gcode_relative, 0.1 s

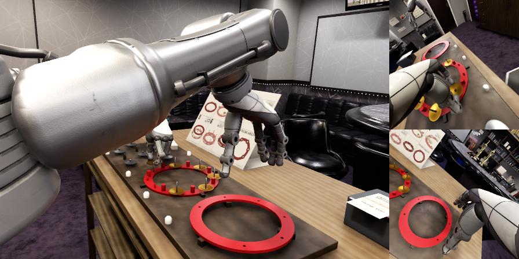R 602 -385 191, 0 0 -100, 98 17 0, 104, tips 9 -10 133, 25 112 135, 7 113 135, -11 113 131. L 560 27 57, -14 -1 -99, -8 100 0, 18, tips 16 -26 122, 18 -74 123, 7 -48 68, -11 -46 61. Camera 283 -794 376, 44 87 -24, 89 -45 3

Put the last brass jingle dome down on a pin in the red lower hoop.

T2 G91 G1 X-0.7 Y-0.5 Z-2.6 A0.0 B0.0 C0.0 S2.8
